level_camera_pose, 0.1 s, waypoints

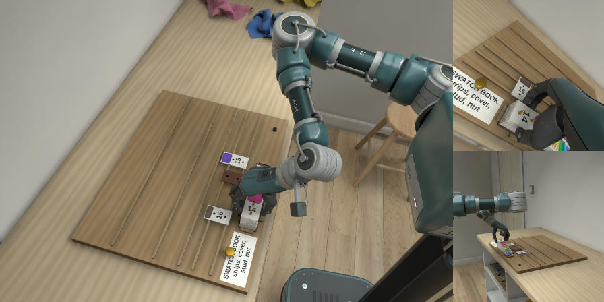R 115 742 469, 1 100 0, -97 0 26, 41, tips 15 19 124, 24 75 125, 6 74 125, -10 43 56, -22 42 51. Base. Camera 815, 6 75 65, 100 -7 0
R529686367501600500403500526041t500500500i500500500m500500500r500500500l500500500 B500500500

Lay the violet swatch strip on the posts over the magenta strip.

R529678370501600500401501516041r500498505l501499504 B499501500
